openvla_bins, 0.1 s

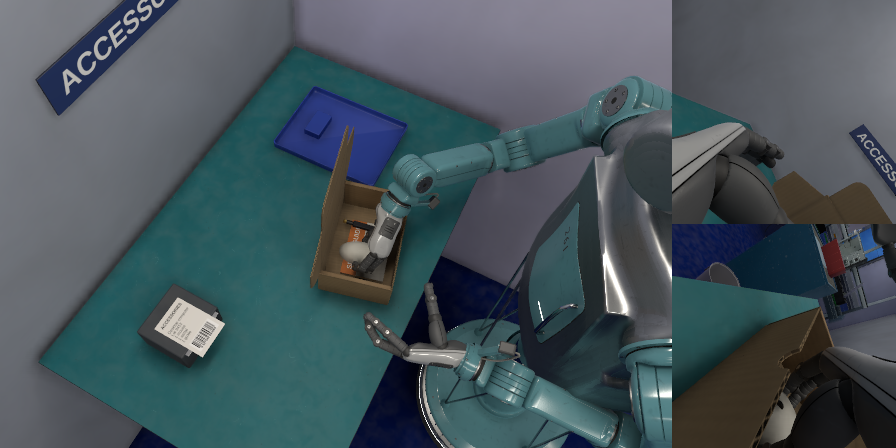R 61 66 1198, -45 36 82, -23 84 -49, 49, tips 15 12 124, 21 76 125, 4 76 125. L 111 140 934, -45 -85 29, 89 -43 13, 96, tips 15 12 123, 21 -106 124, 4 -106 125. Base. Camera 1902, 3 -49 -87

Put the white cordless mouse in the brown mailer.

128 128 128 128 128 128 91 128 128 128 128 128 128 128 128 128 128 128 128 128 128 128 255 128 128 128 128 128 128 128 128 128 128 128 128
